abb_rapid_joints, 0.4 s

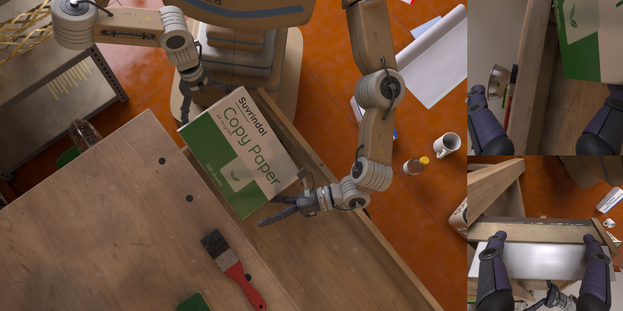R joints 118 9 -102 123 -64 -8 70, 358 -37 106, 26 25 -93, -70 71 0, 126, tips 0 -74 146, 0 74 146. L joints 79 25 -70 33 -49 48 54, 621 148 122, 30 -91 -28, -43 13 -89, 126, tips 0 101 126, 0 -102 129. Torso joints 283. Camera 771 96 1323, -23 -3 -97, -14 99 0
T_ROB_R: MoveAbsJ [117.8,9.3,-102.0,123.5,-64.4,-7.8,69.7], vmax, fine, tool0;
T_ROB_R: g_MoveTo 126.1;
T_ROB_R: Set_thumb [0.0,-74.1,146.2];
T_ROB_R: Set_index [0.0,74.3,146.5];
T_ROB_L: MoveAbsJ [79.4,24.9,-69.6,33.0,-49.5,48.2,54.1], vmax, fine, tool0;
T_ROB_L: g_MoveTo 126.1;
T_ROB_L: Set_thumb [0.0,101.4,126.2];
T_ROB_L: Set_index [0.0,-101.9,128.9];
Set_torso [282.8];

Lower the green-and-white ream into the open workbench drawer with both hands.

T_ROB_R: MoveAbsJ [118.1,9.0,-101.5,121.7,-64.3,-7.1,69.1], vmax, fine, tool0;
T_ROB_R: Set_thumb [0.0,-74.5,145.5];
T_ROB_R: Set_index [0.0,73.6,146.9];
T_ROB_L: MoveAbsJ [79.2,24.4,-69.5,32.1,-49.4,49.3,55.1], vmax, fine, tool0;
T_ROB_L: Set_thumb [0.0,101.9,125.7];
T_ROB_L: Set_index [0.0,-102.2,128.7];
